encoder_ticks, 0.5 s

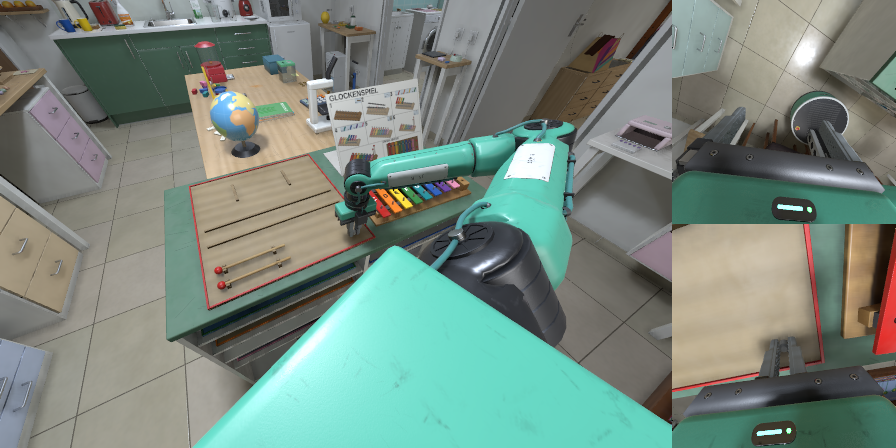R joints 44 87 -64 125 -104 75 62, 392 -437 18, 0 0 -100, -38 -92 0, 13. L joints -6 115 18 114 117 -90 29, 442 446 319, 0 0 -100, 0 -100 0, 110. Torso joints 570. Base. Head -46 48. Camera 107 -57 579, 46 -48 -75, -72 -69 0
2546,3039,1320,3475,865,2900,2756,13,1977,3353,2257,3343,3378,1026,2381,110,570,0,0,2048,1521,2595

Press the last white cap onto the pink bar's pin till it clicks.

2564,3056,1342,3485,898,2926,2746,0,1977,3352,2257,3344,3378,1025,2381,110,570,0,0,2048,1521,2595
